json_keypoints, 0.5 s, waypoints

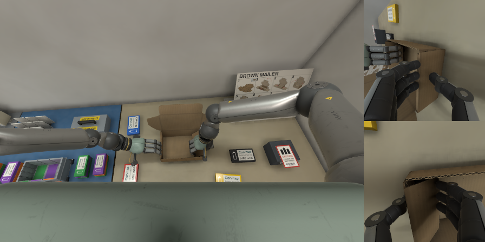R 384 -95 50, 0 6 -100, -6 100 6, 44, tips 0 -33 144, 23 29 147, 0 29 146, -23 29 146. L 371 129 74, 4 -77 -63, -1 63 -77, 16, tips 0 18 145, 23 -16 147, 0 -16 147, -23 -16 147. Base. Head 0 60. Camera 118 0 813, 50 0 -87, 0 -100 0
{"right": {"points": [384.5, -102.0, 169.7, 386.1, -126.5, 47.9, 382.2, -62.6, 51.9], "thumb": [0.0, -32.6, 144.4], "index": [23.0, 29.3, 146.6], "middle": [0.0, 29.3, 146.3], "ring": [-23.0, 29.1, 146.1]}, "left": {"points": [365.9, 221.4, 149.9, 370.8, 140.1, 59.9, 371.3, 117.1, 88.0], "thumb": [0.0, 17.7, 145.0], "index": [23.0, -16.2, 146.6], "middle": [0.0, -16.3, 146.7], "ring": [-23.0, -16.3, 146.6]}, "base": [0.0, 0.0, 0.000], "head": [0.001, 1.046]}

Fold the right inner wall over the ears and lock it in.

{"right": {"points": [386.7, -98.7, 162.6, 386.1, -111.5, 42.3, 384.2, -80.6, 43.0], "thumb": [0.0, -10.3, 138.4], "index": [23.0, 17.9, 144.5], "middle": [0.0, 17.7, 144.4], "ring": [-23.0, 17.9, 144.2]}, "left": {"points": [363.6, 221.9, 139.1, 368.6, 138.4, 52.4, 368.9, 124.7, 68.1], "thumb": [0.0, 18.1, 145.3], "index": [23.0, -0.8, 142.3], "middle": [0.0, -6.1, 143.6], "ring": [-23.0, -10.3, 145.1]}}
